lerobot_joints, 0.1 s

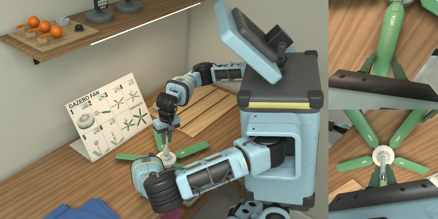R joints 82 18 -84 97 -108 93 -57, 419 -36 142, 1 -1 -100, 71 71 0, 17. L joints 88 41 -113 99 -102 41 -35, 439 156 27, 11 -33 -94, -99 8 -14, 48. Torso joints 505. Base. Camera 81 1058 1098, 25 -79 -57, -95 -31 0
{"right_j1.pos": 81.9, "right_j2.pos": 18.3, "right_j3.pos": -83.8, "right_j4.pos": 97.4, "right_j5.pos": -108.0, "right_j6.pos": 92.8, "right_j7.pos": -57.4, "right_grip.pos": 15, "left_j1.pos": 88.0, "left_j2.pos": 41.1, "left_j3.pos": -113.0, "left_j4.pos": 99.0, "left_j5.pos": -102.0, "left_j6.pos": 41.5, "left_j7.pos": -34.8, "left_grip.pos": 44, "t1.pos": 505.2, "forward.pos": 0.0, "left.pos": 0.0, "turn_left.pos": 0.0}

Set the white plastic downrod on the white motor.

{"right_j1.pos": 81.5, "right_j2.pos": 18.3, "right_j3.pos": -84.1, "right_j4.pos": 97.1, "right_j5.pos": -108.4, "right_j6.pos": 92.3, "right_j7.pos": -57.6, "right_grip.pos": 0, "left_j1.pos": 88.0, "left_j2.pos": 41.1, "left_j3.pos": -113.0, "left_j4.pos": 99.0, "left_j5.pos": -102.0, "left_j6.pos": 41.5, "left_j7.pos": -34.8, "left_grip.pos": 44, "t1.pos": 505.2, "forward.pos": 0.0, "left.pos": 0.0, "turn_left.pos": 0.0}
